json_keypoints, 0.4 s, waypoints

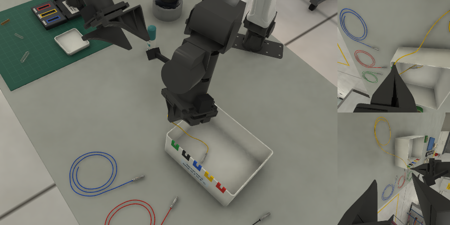R 321 1 963, 43 63 -64, 17 65 74, 75. L 477 129 916, 36 -4 -93, -63 73 -27, 0. Camera 839 180 1498, -54 -8 -84, -26 96 7
{"right": {"points": [269.1, -74.8, 1040.3, 313.2, -30.1, 927.5, 329.2, 31.4, 998.2]}, "left": {"points": [434.1, 133.1, 1028.3, 470.7, 136.1, 913.6, 483.4, 121.5, 919.0]}}

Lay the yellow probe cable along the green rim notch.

{"right": {"points": [269.2, -74.7, 1040.4, 313.2, -29.9, 927.7, 329.2, 31.6, 998.4]}, "left": {"points": [457.1, 104.8, 1017.3, 498.8, 117.9, 905.1, 515.7, 109.8, 912.2]}}
